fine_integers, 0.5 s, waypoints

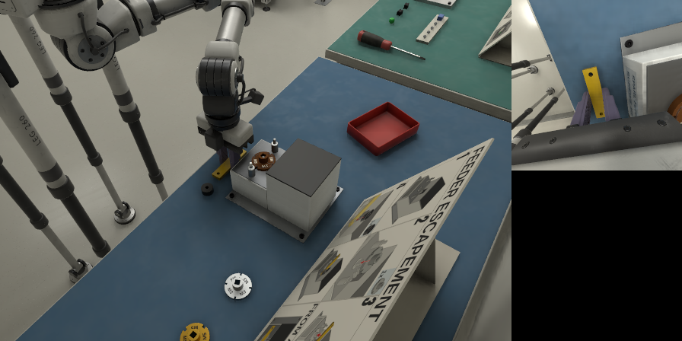R 576 -39 13, -1 0 -100, 97 -23 -1, 21. Camera 895 -547 660, -30 59 -75, 92 39 -5
57575,-3947,1277,-24642,-19400,198,2105

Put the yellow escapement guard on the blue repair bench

57574,-3923,1299,-24622,-19471,126,3205
